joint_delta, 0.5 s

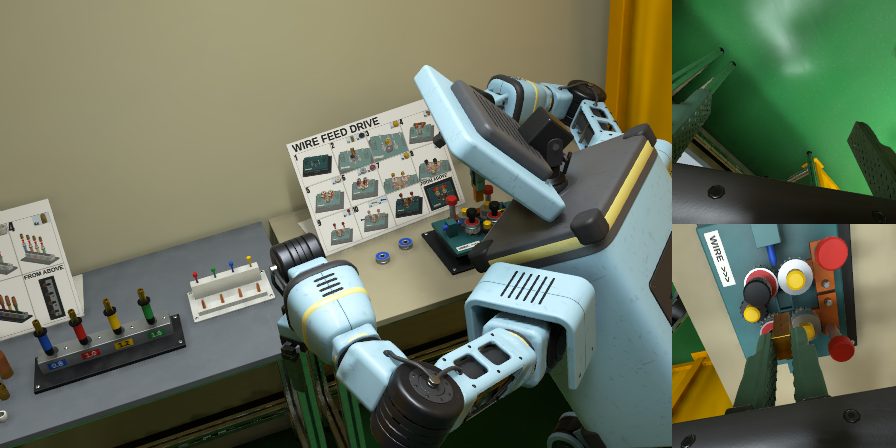R joints 123 65 -71 124 -77 107 12, 402 -299 172, -1 0 -100, 77 -64 0, 13. L joints 27 109 25 116 117 -100 33, 373 421 248, 0 0 -100, 0 100 0, 110. Torso joints 358. Base. Camera -248 1123 1118, 51 -67 -54, -84 -53 -14

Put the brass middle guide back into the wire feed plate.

R451535461505474415465487 L499499499501499500500500 T501 B500500500
